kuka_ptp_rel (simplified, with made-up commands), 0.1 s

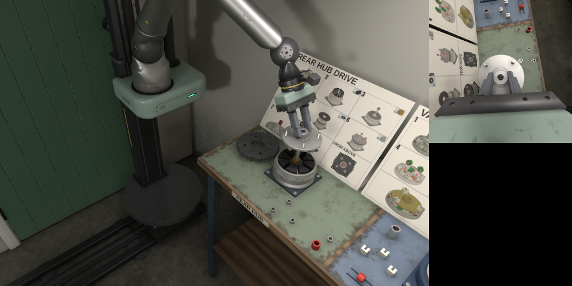R joints 3 32 26 99 -46 31 54, 657 140 987, 50 -2 -87, -4 -100 -1, 31. Torso joints 510. Base. Camera 1063 -514 1559, -59 48 -65, 62 78 1

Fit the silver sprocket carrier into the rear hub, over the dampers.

PTP_REL {A1 -0.20, A2 0.18, A3 -0.27, A4 0.10, A5 -0.26, A6 -0.29, A7 0.30}
GRIP(22.1)
